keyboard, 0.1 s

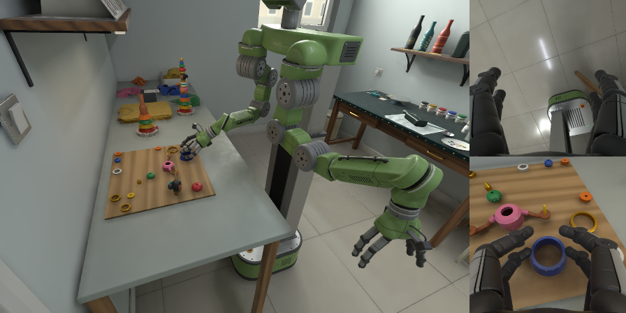R -226 610 947, -80 57 -16, -19 0 98, 34, tips 18 -26 145, 18 23 144, -18 33 146, -18 -33 146. L 435 540 345, 9 98 -17, -100 9 1, 126, tips 18 74 147, 18 -74 147, -18 -74 147, -18 74 147. Base. Camera 664, 2 56 83, 100 -4 0

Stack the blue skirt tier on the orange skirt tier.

R> r8 x1
